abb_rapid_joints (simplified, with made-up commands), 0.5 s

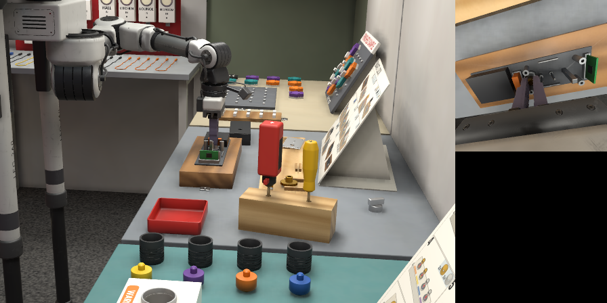R joints -97 100 88 132 -98 -86 -34, 545 185 935, 0 1 -100, 0 -100 -1, 10. Torso joints 642. Base. Camera 719 -1506 1405, -8 96 -28, 100 9 2
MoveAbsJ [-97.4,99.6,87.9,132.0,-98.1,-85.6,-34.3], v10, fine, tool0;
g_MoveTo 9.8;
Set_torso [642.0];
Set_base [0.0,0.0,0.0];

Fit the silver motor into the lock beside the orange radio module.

MoveAbsJ [-94.6,101.9,84.8,130.3,-101.9,-86.7,-34.4], v30, fine, tool0;
g_MoveTo 24.8;
Set_base [-0.1,0.0,0.0];
